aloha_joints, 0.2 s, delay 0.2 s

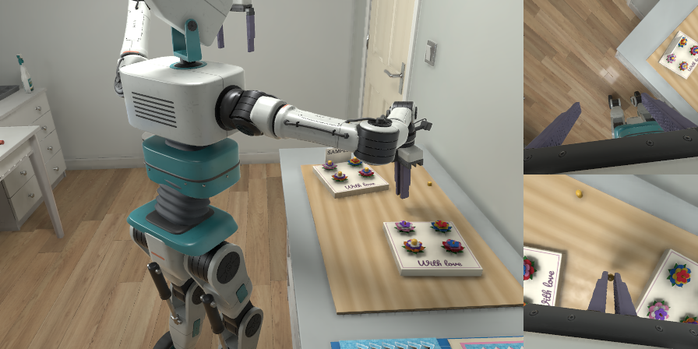R joints 41 87 -48 101 -99 79 50, 403 -517 911, 10 -7 -99, -58 -81 0, 13. L joints 150 21 -120 77 143 -101 46, 419 135 1280, 0 0 -100, 0 -100 0, 128. Torso joints 391. Base. Camera -710 -874 1560, 69 56 -46, 61 -79 -3
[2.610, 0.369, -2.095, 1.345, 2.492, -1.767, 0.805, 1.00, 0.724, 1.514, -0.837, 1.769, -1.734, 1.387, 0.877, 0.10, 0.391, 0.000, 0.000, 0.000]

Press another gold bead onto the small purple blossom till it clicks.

[2.611, 0.368, -2.095, 1.345, 2.492, -1.767, 0.805, 1.00, 0.645, 1.893, -0.989, 1.915, -1.511, 1.100, 0.734, 0.00, 0.390, 0.000, 0.000, 0.000]
